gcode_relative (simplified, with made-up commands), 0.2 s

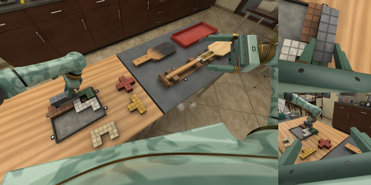R 367 -322 339, 42 90 -12, 89 -38 27, 110. L 482 314 86, -23 60 -77, 93 36 1, 40. Base. Camera 120 -14 576, 50 -10 -86, -20 -98 0

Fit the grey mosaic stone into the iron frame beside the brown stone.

T2 G91 G1 X-1.2 Y-0.6 Z-4.2 A0.0 B0.0 C0.0 S24.6
